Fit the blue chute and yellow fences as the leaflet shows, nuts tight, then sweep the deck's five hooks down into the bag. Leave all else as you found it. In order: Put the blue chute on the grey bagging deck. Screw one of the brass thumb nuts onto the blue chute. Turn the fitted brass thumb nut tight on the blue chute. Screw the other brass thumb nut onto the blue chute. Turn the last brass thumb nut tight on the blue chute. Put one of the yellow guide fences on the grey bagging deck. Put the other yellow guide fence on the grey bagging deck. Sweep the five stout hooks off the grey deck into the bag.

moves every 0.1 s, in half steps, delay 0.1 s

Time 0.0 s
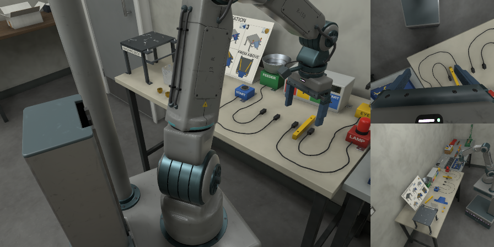C536 R575626420499600499458500591110e510523381

hold
R500494500
R500480500e500482500
R500466500e501464502
R500464500e502460504
R500474500e501472502
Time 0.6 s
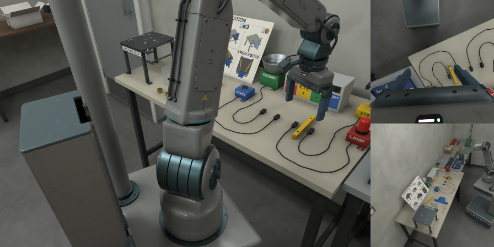C536 R575620420499600499458500591110e510517381

Re500488500
hold
hold
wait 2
B500500502
B500500507
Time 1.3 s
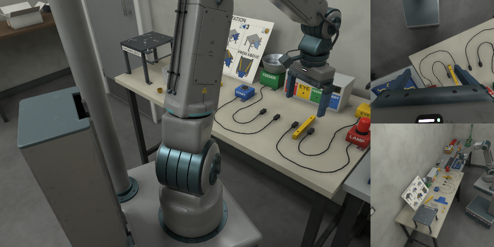C536 R575618420499600499458500591110e510515381

B500500514
B500500522
B500500528
B500500534
B500500540
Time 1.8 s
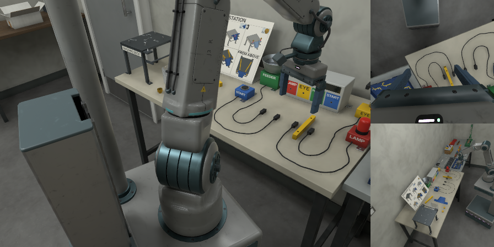C536 R571618425499600499453500588110e508515383

B500500547
R498500501 B500500552
B500500557
B500500562
B500500567
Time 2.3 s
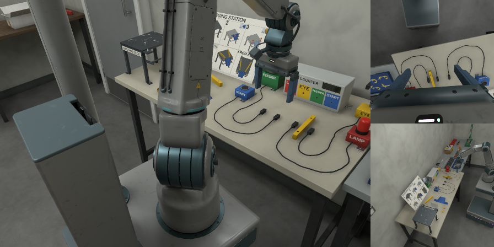C536 R556618440500600499438500578110e501515387

B500500571
B500500575
B500500578
B500500581
B500500584
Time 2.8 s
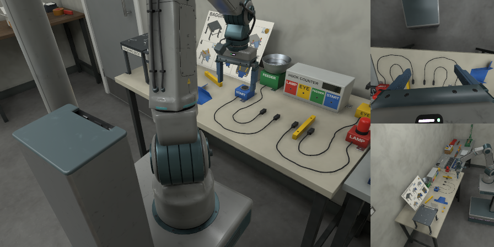C536 R529618457500600499419500559110e490515392

B500500586
R498500500 B500500587
B500500587
B500500587
B500500586
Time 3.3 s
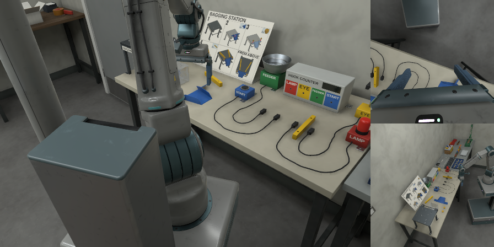C536 R492619467500600499405500531110e476515393

B500500585
B500500584
B500500582
B500500579
B500500575
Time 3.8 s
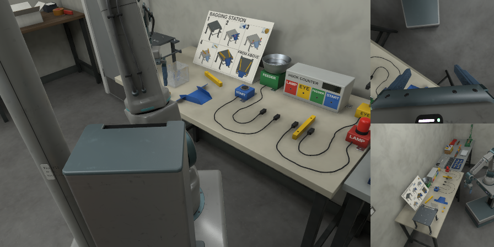C536 R455618465500600499400500500110e462515390

B500500572
R501500501 B500500567
B500500563
B500500557
B500500552
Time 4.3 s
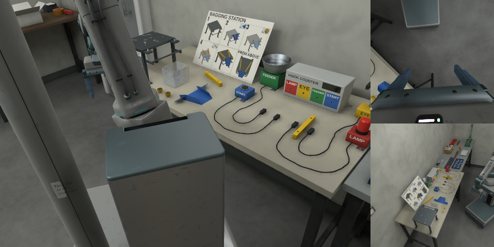C536 R425619455501600499403500474110e452515384

B500500546
B500500541
B500500535
R503498501 B500500528
B500500521
